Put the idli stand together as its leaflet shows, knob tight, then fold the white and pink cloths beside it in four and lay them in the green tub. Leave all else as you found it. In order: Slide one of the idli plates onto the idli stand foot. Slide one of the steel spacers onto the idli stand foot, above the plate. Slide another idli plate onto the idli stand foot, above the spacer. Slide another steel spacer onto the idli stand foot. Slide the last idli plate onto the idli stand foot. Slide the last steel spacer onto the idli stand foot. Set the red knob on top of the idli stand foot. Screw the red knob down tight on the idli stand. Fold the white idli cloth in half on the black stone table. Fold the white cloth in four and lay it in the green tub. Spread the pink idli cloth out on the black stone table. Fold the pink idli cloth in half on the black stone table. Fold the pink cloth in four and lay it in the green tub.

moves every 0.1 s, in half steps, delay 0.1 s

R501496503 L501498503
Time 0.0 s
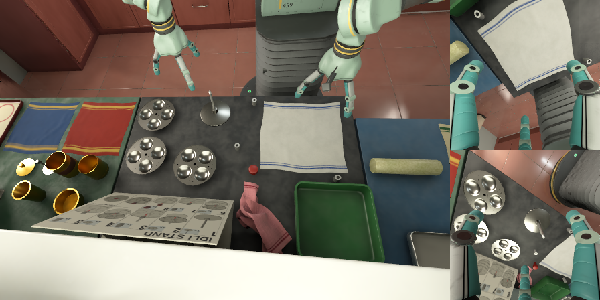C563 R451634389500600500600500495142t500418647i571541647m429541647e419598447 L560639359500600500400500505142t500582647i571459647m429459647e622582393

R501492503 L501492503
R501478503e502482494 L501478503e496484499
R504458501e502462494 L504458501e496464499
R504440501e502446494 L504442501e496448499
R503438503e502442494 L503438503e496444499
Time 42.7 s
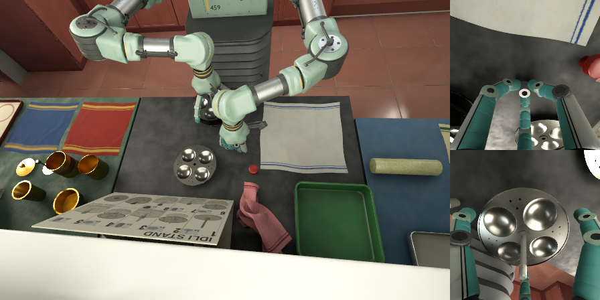C563 R469670384500600500400500502142t500409642i579545641m421545641e401597389 L491684344500600500557500418015t500515647i513491647m486492647e555616372

Lt500492497i490506495m506503496
Lm506504496
Li492505496
hold
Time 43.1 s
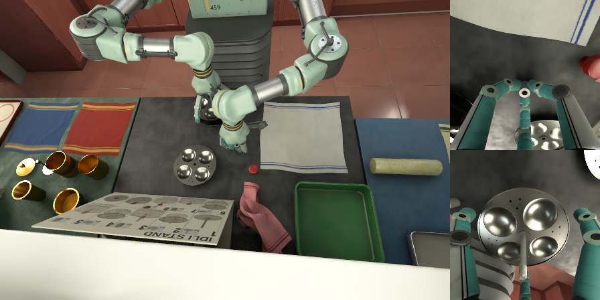C563 R469670384500600500400500502142t500409642i579545641m421545641e401597389 L491684344500600500557500418013t500514646i512492646m487493646e555616372

hold
R501472503t500496497i504502497m497502497 L498476506m506503497
R501444503 L497454508
R502408501 L497424516
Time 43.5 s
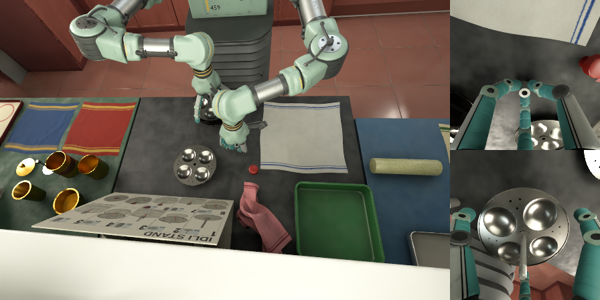C563 R469670384500600501400500502142t500408641i579546641m421546641e401596389 L491684344501600500557500418013t500514646i512492647m487493646e555616372

R496392501i501501499 L498408525
R479392488 L500398542
R452410475500498500500 L500394559
R419444454 L503396575
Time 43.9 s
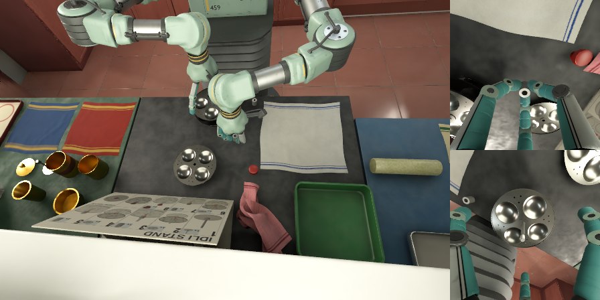C563 R469654383500600500400500502142t500405639i582547639m418547639e400585391 L490670347500600500557500418013t500514646i512492647m487493646e556607372

R392476439 L502398585i491506496m507503497
R376498431 L491408592
R377508423500498500500 L476420593t500493497i490506495
R398518409 L453442592t500492496i489507494m509505496
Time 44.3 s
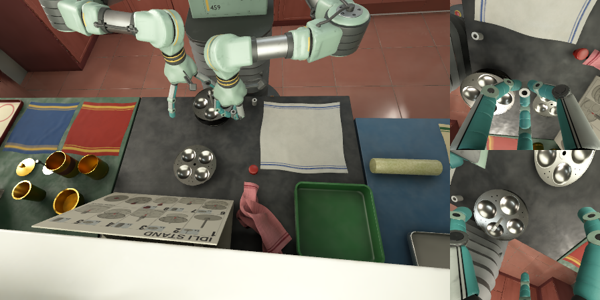C563 R453647374500600500400500501142t500405639i582547639m418547638e388581399 L490653360500600500557499418013t500514646i512492647m487493646e559597373

R430532393 L436464586t500491496i489507493m509505495
R474546381499498502500 L423482579t500494497i492506495m506503497
R514556376 L422494570
R543562377 L433498559
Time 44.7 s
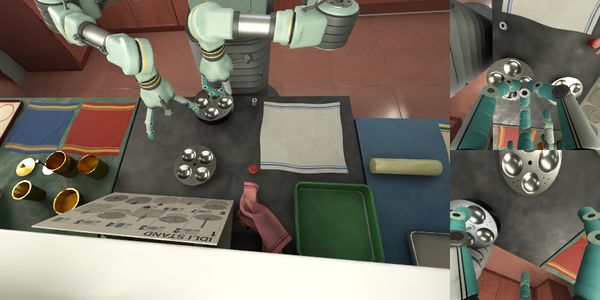C563 R439652357501600501400501500142t500405639i582547639m418547638e385585401 L480645375501600500557499418012t500514646i512492647m487493646e550593372

R556566384497498501500 L450498546
R560572402 L471496528
R559574423 L486496514
R552568448
